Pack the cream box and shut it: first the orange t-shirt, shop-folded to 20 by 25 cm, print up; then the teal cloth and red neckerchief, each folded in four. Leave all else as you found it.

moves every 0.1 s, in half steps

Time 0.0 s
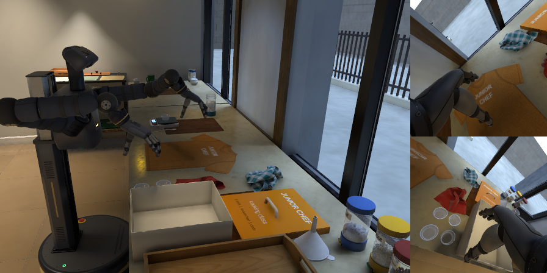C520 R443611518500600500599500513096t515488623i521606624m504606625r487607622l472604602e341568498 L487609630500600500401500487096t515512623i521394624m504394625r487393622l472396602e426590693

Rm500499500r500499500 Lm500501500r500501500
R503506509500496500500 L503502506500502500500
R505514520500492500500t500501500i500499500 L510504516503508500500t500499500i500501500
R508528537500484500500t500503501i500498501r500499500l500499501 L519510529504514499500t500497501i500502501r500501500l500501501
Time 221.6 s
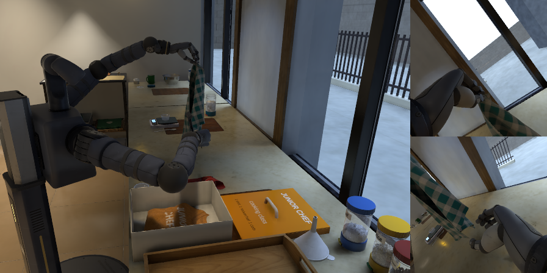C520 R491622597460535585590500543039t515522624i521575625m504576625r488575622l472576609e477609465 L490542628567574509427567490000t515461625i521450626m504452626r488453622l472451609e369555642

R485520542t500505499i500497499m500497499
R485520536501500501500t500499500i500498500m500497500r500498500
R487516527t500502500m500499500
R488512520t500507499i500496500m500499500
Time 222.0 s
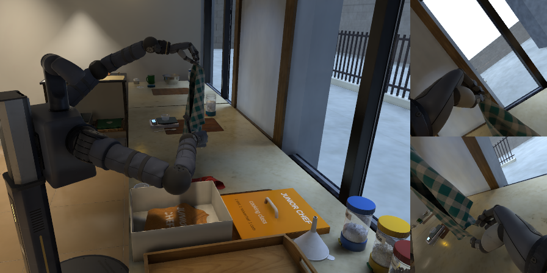C520 R488626604459534585590500543035t515523624i520573625m504574625r488573622l472575609e480615472 L490542628567574509427567490000t515461625i521450626m504452626r488453622l472451609e369555642

Rt500499500i501499500m500498500
hold
Ri500501500
Rt500498501
R499500501l500499500
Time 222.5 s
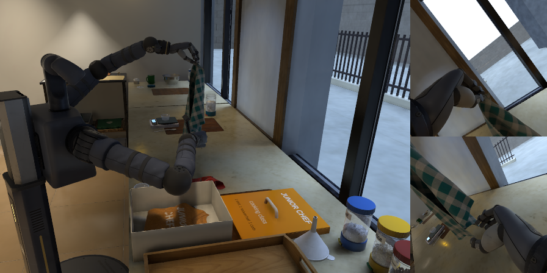C520 R487626605460534585590500543035t515522624i521572625m504572625r488572622l472575609e480616473 L490542628567574509427567490000t515461625i521450626m504452626r488453622l472451609e369556642

R496502504t500504500i500498500m500499500
R494504508t500501500i500501500m499500500r500498500l500498500
R491504511t500505499i500498500m500499500
R490506515t500501500i500498500m500498500r500497500l500497500
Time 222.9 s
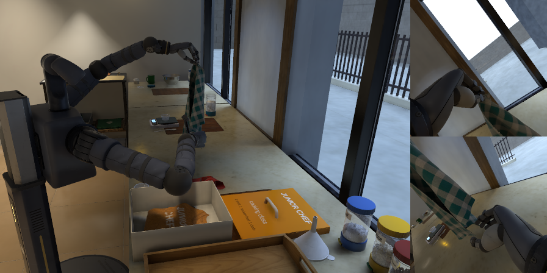C520 R486627606460534585590500543032t515524624i521571625m504571625r488571622l472573609e480617475 L490542628567574509427567490000t515461625i521450626m504452626r488453622l472451609e369556642

R488506520t500505499m500499500
R487508521t500500501i500498500m500497500r500498500l500498500
R487508518t500503500i500498500m500499500
R488508517t500499500m500498500r500499500l501499500
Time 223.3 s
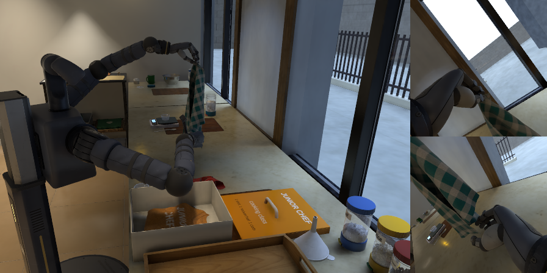C520 R483629610459534585590500543027t515527624i521568625m504569625r488569622l472571609e481620479 L490542628567574509427567490000t515461625i521450626m504452626r488453622l472451609e369556642

R491504514t500504499i500498500e502506514
R494504511t500499500i500499500e503502509
Rm500499500l500499500
Ri500501500
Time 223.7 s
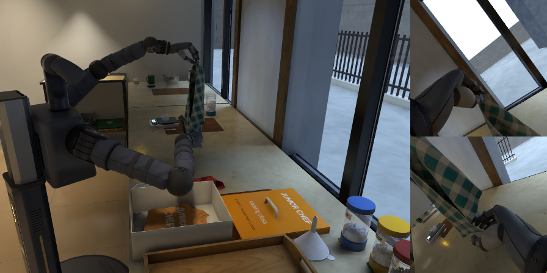C520 R482630613460534585590500543025t515527624i521567625m504568625r488568622l473570609e481621481 L490542628567574509427567490000t515461625i521450626m504452626r488453622l472451609e369555642

hold
hold
Rt500504500i500496500m500495500r500495500l500495500
hold
Rt500504500i500496500r500495500l500495500
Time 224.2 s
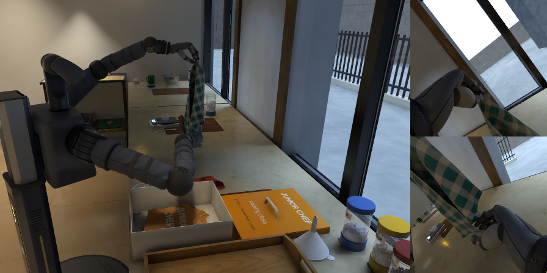C520 R482630613460534585590500543019t515530624i521564625m504563625r488564622l472566609e481621481 L490542628567574509427567490000t515461625i521450626m504452626r488453622l472451609e369555642

Rt500504500i500496500m500495500r500495500l500495500
Ri500496500m500495500r500495500l500495500
Rt500503500i500495500r500495500l500495500
Rt500504500i500495500m500495500r500495500l500495500
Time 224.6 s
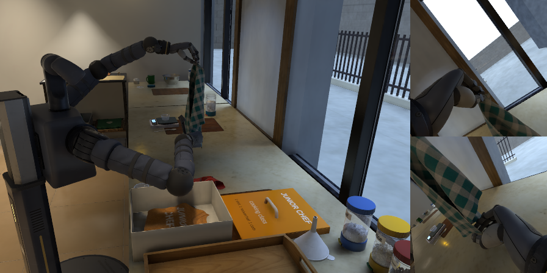C520 R482630613460534585590500543010t515533624i521559625m504558625r488558622l472560609e481621481 L490542628567574509427567490000t515461625i521450626m504452626r488453622l472451609e369555642

Ri500495500m500495500r500495500l500495500
Rt500504500i500495500m500495500r500495500l500495500
Rt500504500i500495500m500495500r500495500l500495500
Rt500504500i500495500
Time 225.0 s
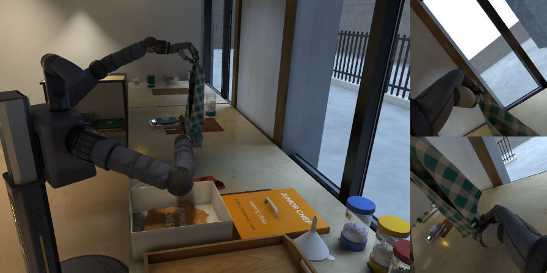C520 R482630612460534585590500543000t515538624i521554626m504552625r488552622l472554609e481621481 L490542628567574509427567490000t515461625i521450626m504452626r488453622l472451609e369555642

Rt500504500i500495500m500495500r500495500l500494500
Rt500505500i500494499m500495500r500495500
Rt500506500
Rt500507499
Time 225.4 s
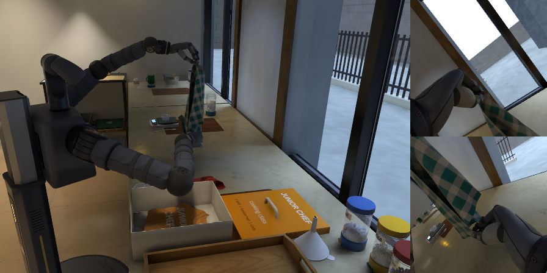C520 R482630612460534585590500543000t515538626i521551626m504549627r488547622l472549609e481621481 L490542628567574509427567490000t515461625i521450626m504452626r488453622l472451609e369555642

Rt500508497i500495498m500497498
Rt501513495i499492497m501495497
Rt501518493i499489496m501493497
Rm501494497
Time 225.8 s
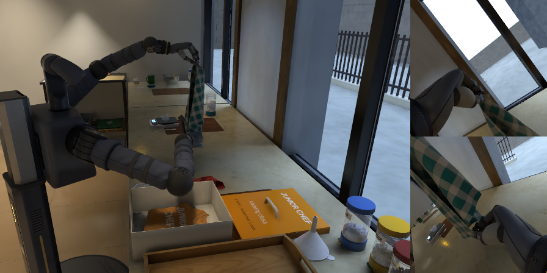C520 R482630613460534585590500543000t515539625i522550626m504548626r488547622l472548609e481621481 L490542628567574509427567490000t515461625i521450626m504452626r488453622l472451609e369555642

hold
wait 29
R496494496499500499500 L501500501497496500500
R493486493496500498500 L501500504496492498500
R489478488493502496500 L501500504494490500500
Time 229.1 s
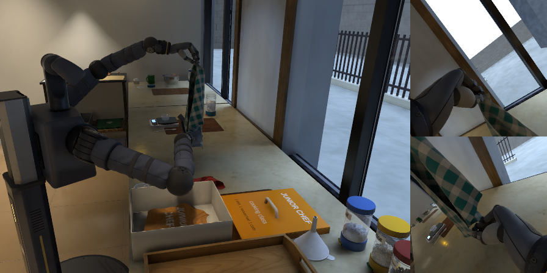C520 R482629612460535585590500543000t515539625i522549625m504548626r488547622l472548609e481620481 L490542629566574509427567488000t515461625i521450626m504452626r488453622l472451609e370555642

R485474484490502496500 L503500506492486500500
R483468483490502496500 L505502509490482498500
R482466481489502497500 L505504511490480498500
R479466481489502497500 L505506511489480500500
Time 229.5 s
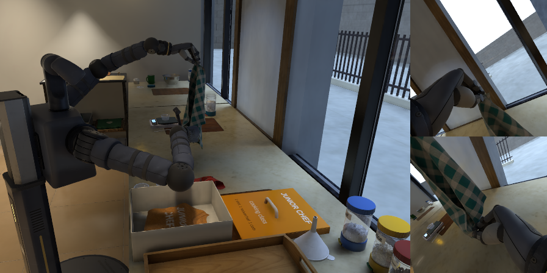C520 R479623609462542583591500542000t515539625i522550625m504548626r488547622l472548609e482615479 L491542630566574512429566475000t516461625i521450626m504452626r488453622l472451609e371554640

R479466481487502495500 L505506511487480498500
R481464483489500494500 L505508511487480498500
R482464481489500494500 L505510511489480500500
R481466483489502497500e504468499 L507510513489480500500
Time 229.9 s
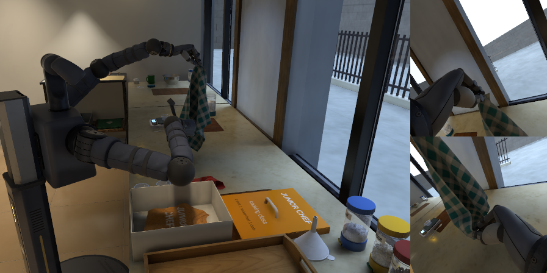C520 R475616604465550579591500540000t515539625i522550625m504548626r488547622l472548609e483610479 L492544633565575514435564459000t516461625i521450626m504452626r488453622l472451609e373553637

R481466483489502497500 L507512513489480500500
R479468481487502495500 L507512513489478500500
R479468481489502494500 L507514513490478498500
R481468483490502496500 L507514513490480498500e513496482
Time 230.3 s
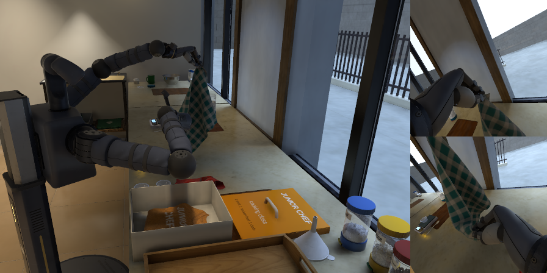C520 R470609600468558575592501538000t515539625i522550625m504548626r488547622l472548609e483604479 L494547636562576518444560443000t516461625i521450626m504452626r488453622l472451609e376553634

R481468483489502497500 L507516513489480500500
R479468484487500495500 L507516513489480500500
R479470484487500495500 L508516514487480498500
R479470484487502495500 L507516516487480498500
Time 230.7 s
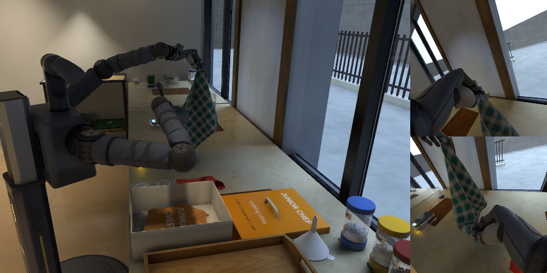C520 R466602596471565570593501537000t515539625i522550625m504548626r488547622l472548609e484599482 L496551639560577520454555430000t516461625i521450626m504452626r488453622l472451609e380553630

R479470484487502495500 L507518516489480500500
R479470484486502494500 L508522514492482500500
R479470484486502494500 L508526514492482500500
R479472484486502494500 L507530516490482498500
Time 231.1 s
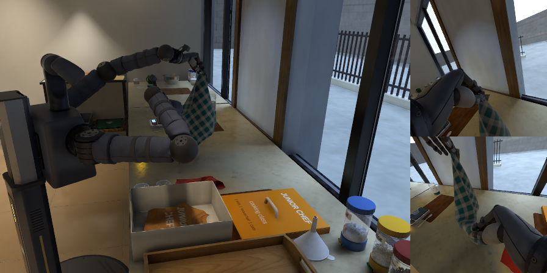C520 R462596592475573564593501536000t515539625i522550625m504548626r488547622l472548609e485593486 L497555643558579523464549420000t516461625i521450626m504452626r488453622l472451609e385555627

R481472485486502494500 L507534516490482498500
R479472487485502495500 L508538517490484498500
R478472485485504495500 L508540517490484498500
R478474485485502493500 L510546516489482500500
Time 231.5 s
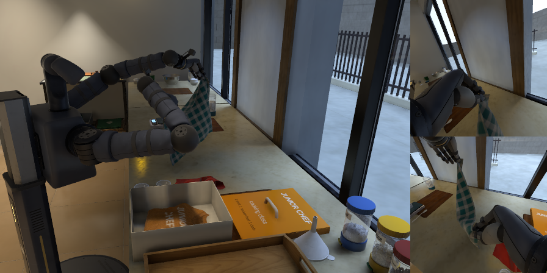C520 R458591588479580556594501533000t515539625i522550625m504548626r488547622l472548609e485585492 L499564646556580523475543413000t516461625i521450626m504452626r488453622l472451609e389559625

R478474485485502493500e494458525 L508546517489482500500
R479474484485502495500e492458521 L510550516492482500500
R479474484485502495500e491460522 L508550520492482500500
R479478487486502494500e491462520 L508548517492484500500
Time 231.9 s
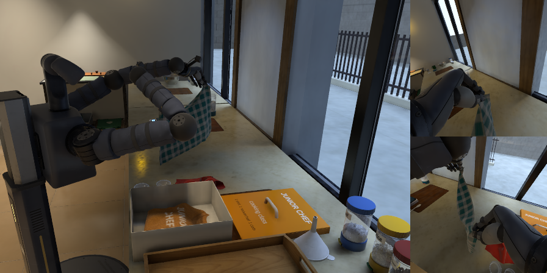C520 R453586584484587547595500532000t515539625i522550625m504548626r488547622l472548609e483577496 L501574650553581525487536408000t516461625i521450626m504452626r488453622l472451609e394565622

R482480490487502495500e488460514 L507542516492486500500
R485484493492502497500e489464505 L507534510493490498500
R490488493494502497500e490474501 L504524507496492498500
Re494486500 L500514503
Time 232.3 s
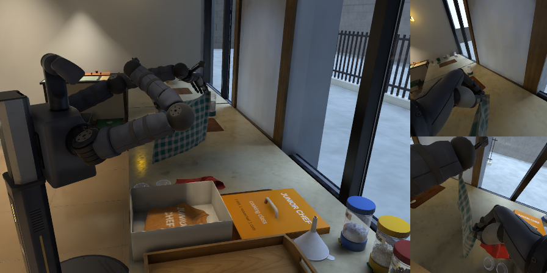C520 R450583582487590541595500530000t515539625i522550625m504548626r488547622l472548609e481570498 L502582653551582525495531405000t516461625i521450626m504452626r488453622l472451609e397569619

R499498499
hold
L500498500
hold
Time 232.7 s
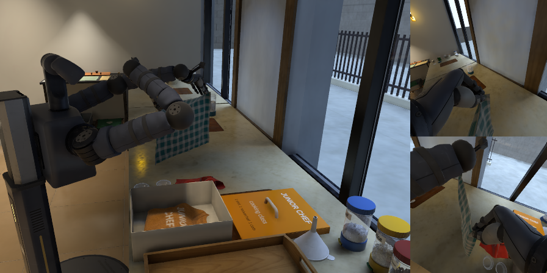C520 R450582582488591540595500530000t515539625i522550625m504548626r488547622l472548609e481569498 L502582653551582525496531405000t516461625i521450626m504452626r488453622l472451609e397569620

hold
hold
hold
hold
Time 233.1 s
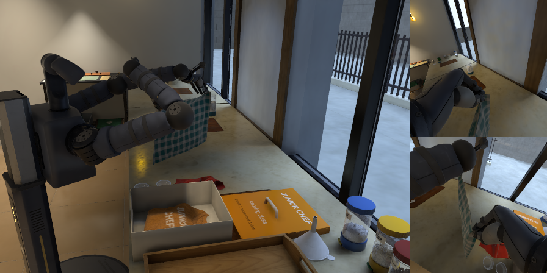C520 R450582582488591541595500530000t515539625i522550625m504548626r488547622l472548609e481569498 L502582653551582525496531405000t516461625i521450626m504452626r488453622l472451609e397569620

hold
L500500500
hold
hold
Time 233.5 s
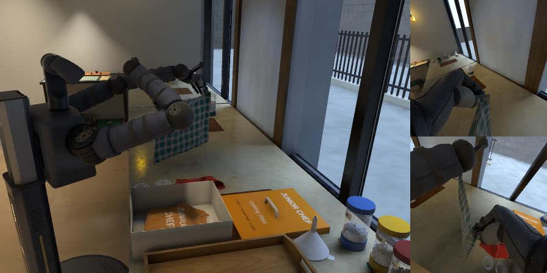C520 R450582582488591541595500530000t515539625i522550625m504548626r488547622l472548609e481569498 L502582653551582525496531405000t516461625i521450626m504452626r488453622l472451609e397569619

hold
hold
hold
hold
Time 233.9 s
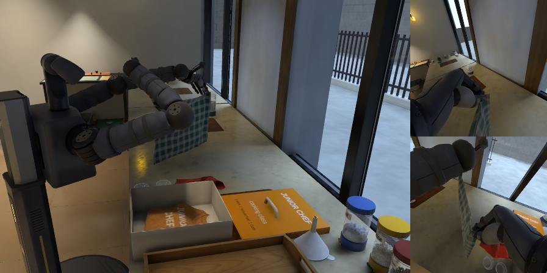C520 R450582582488591541595500530000t515539625i522550625m504548626r488547622l472548609e481569498 L502582653551582525496531405000t516461625i521450626m504452626r488453622l472451609e397569619

hold
hold
hold
hold
R500508497 L501508499
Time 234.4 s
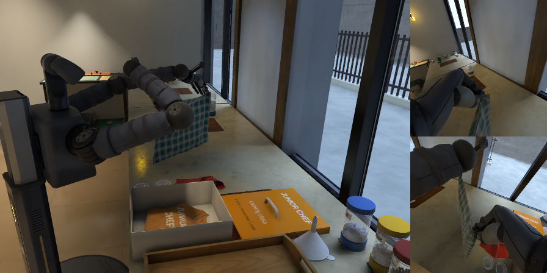C520 R450582582488591541595500530000t515539625i522550625m504548626r488547622l472548609e481569498 L502582653551582525496531405000t516461625i521450626m504452626r488453622l472451609e397569619

R502518496 L504516499
R503528494 L507528499
R504532496499500501500 L507534499
R504536496 L504538499497500500500e505526511
